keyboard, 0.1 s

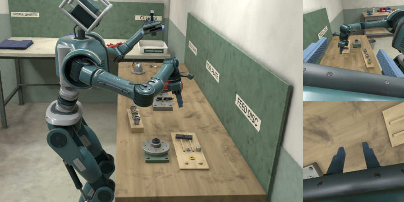R 172 642 1622, 29 96 -4, -9 -1 -100, 38. L 25 359 2010, 6 7 -100, -96 28 -4, 110. Base. Camera 758, 1 36 93, 100 -4 0

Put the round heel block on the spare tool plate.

R> d5 f1 s22 e1
